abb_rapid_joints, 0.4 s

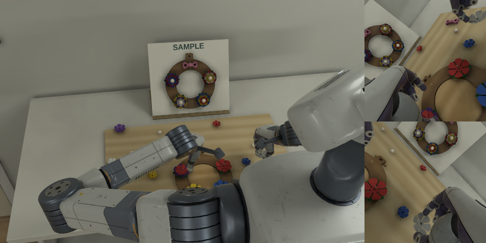R joints 72 42 -99 124 -150 71 -99, 467 -90 80, 0 0 -100, 97 22 0, 20, tips 15 22 124, 15 72 125, 6 44 71, -10 41 63, -21 40 56. L joints 46 52 -67 124 36 -65 43, 465 133 79, 0 0 -100, -88 47 0, 35, tips 15 -12 124, 15 -80 125, 6 -43 74, -9 -41 66, -21 -39 59. Torso joints 768. Base. Camera -257 317 1006, 69 -13 -71, -16 -99 3
T_ROB_R: MoveAbsJ [72.1,42.3,-98.8,124.0,-150.0,71.5,-99.0], vmax, fine, tool0;
T_ROB_R: g_MoveTo 20.3;
T_ROB_R: Set_thumb [15.0,22.4,124.2];
T_ROB_R: Set_index [14.9,71.8,125.2];
T_ROB_R: Set_middle [6.4,43.6,70.5];
T_ROB_R: Set_ring [-9.6,41.1,62.6];
T_ROB_R: Set_little [-21.2,39.9,56.3];
T_ROB_L: MoveAbsJ [45.5,51.9,-67.4,124.5,36.1,-64.6,43.0], vmax, fine, tool0;
T_ROB_L: g_MoveTo 34.5;
T_ROB_L: Set_thumb [14.8,-12.3,123.9];
T_ROB_L: Set_index [14.8,-80.3,125.0];
T_ROB_L: Set_middle [6.5,-43.4,74.0];
T_ROB_L: Set_ring [-9.5,-40.7,65.6];
T_ROB_L: Set_little [-21.4,-39.0,59.4];
Set_torso [768.2];
Set_base [0.0,0.0,0.0];

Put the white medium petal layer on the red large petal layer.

T_ROB_R: MoveAbsJ [70.5,23.3,-96.0,116.1,-149.5,86.8,-87.2], vmax, fine, tool0;
T_ROB_R: g_MoveTo 5.3;
T_ROB_R: Set_thumb [15.1,24.6,124.5];
T_ROB_R: Set_index [15.0,69.2,124.5];
T_ROB_R: Set_middle [6.3,43.6,70.4];
T_ROB_R: Set_ring [-9.7,41.3,62.5];
T_ROB_R: Set_little [-20.7,39.9,56.6];
T_ROB_L: MoveAbsJ [49.7,56.0,-64.7,109.9,50.6,-54.7,27.4], vmax, fine, tool0;
T_ROB_L: g_MoveTo 34.8;
T_ROB_L: Set_thumb [15.0,-11.5,123.9];
T_ROB_L: Set_index [14.8,-80.1,125.0];
T_ROB_L: Set_middle [6.5,-43.4,74.1];
T_ROB_L: Set_ring [-9.5,-40.8,65.2];
T_ROB_L: Set_little [-21.2,-38.9,59.4];
Set_base [0.0,-0.2,0.0];
